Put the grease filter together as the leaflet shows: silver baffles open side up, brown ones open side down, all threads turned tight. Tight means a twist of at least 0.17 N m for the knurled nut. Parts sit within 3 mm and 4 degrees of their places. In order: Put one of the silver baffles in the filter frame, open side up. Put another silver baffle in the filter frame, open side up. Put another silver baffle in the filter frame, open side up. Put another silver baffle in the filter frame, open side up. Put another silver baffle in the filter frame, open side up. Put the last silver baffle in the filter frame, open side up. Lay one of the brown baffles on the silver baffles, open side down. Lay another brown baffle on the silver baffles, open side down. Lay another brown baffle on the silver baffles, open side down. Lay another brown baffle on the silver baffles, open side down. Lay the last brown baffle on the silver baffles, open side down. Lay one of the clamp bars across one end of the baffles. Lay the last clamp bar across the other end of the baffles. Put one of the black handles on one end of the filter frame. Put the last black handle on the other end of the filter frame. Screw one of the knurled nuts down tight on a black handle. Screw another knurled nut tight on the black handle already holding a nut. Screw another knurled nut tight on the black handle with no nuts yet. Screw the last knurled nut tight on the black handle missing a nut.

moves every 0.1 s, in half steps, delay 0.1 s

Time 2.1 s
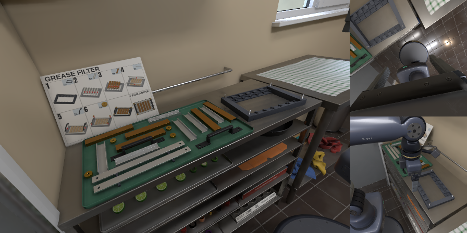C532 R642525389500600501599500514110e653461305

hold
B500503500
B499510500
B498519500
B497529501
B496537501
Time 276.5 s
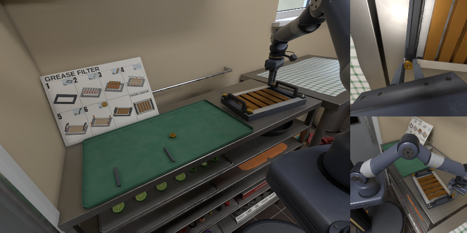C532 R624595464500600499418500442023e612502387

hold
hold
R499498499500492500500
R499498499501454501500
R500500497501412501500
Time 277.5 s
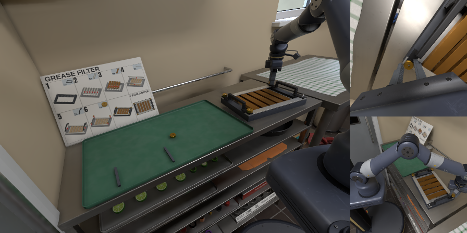C532 R624595464500600500474500404029e612502387

R500498497500392500500
R500498497499392501500
R501500499499392501500
R501500499500390503500
R500498497501392501500
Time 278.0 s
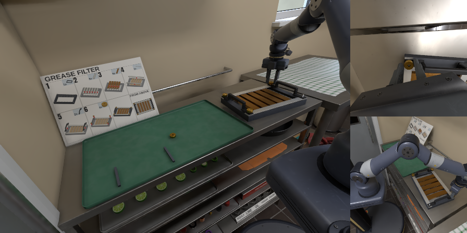C532 R624595464500600500571499429029e612502387

R500498497500390500500
R500498497500388500500
R500498500500390500500
R500498497500392500500
R500498497499390501500
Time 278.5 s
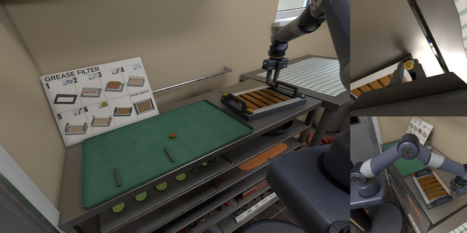C532 R624595464500600500597500525029e612502387

R501498499499392501500
R501498499500390500500
R500498497501392501500
R500498497501392501500
R501500499500392500500
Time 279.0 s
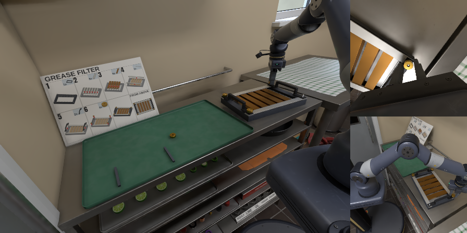C532 R624595464500600500516500599029e612502387

R500498500500390500500
R499498499500390500500
R500498497500392500500
R500498497499400501500
R501498499499438501500
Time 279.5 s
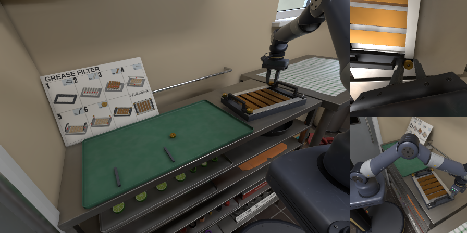C532 R624595464501600500429500571029e612502387

R501500499500476500500
hold
R500498497501500501483
hold
hold
